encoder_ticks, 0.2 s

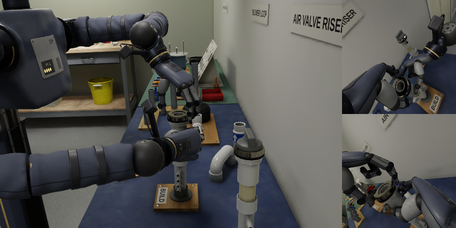R joints 40 51 -54 92 135 -38 -3, 528 -110 210, -30 90 -31, 95 32 1, 34, tips 15 21 124, 23 70 125, 5 70 125, -10 43 56, -22 41 51. L joints 93 9 -91 97 59 -74 69, 522 -104 270, 0 1 -100, -92 40 1, 63, tips 21 -8 124, 23 -86 126, 5 -85 125, -10 -41 57, -22 -41 51. Torso joints 695. Base. Camera 639 -834 540, -17 92 -35, 99 16 -5
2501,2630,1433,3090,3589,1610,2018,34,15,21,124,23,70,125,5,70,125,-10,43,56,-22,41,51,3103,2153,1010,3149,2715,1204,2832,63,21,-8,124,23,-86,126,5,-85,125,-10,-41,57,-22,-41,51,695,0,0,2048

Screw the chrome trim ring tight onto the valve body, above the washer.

2502,2629,1431,3089,3589,1608,2020,20,20,66,105,22,49,119,5,51,117,-10,43,56,-22,41,51,3103,2154,1010,3149,2714,1205,2831,82,16,0,124,24,-94,126,7,-96,125,-10,-41,63,-22,-40,55,695,0,0,2048
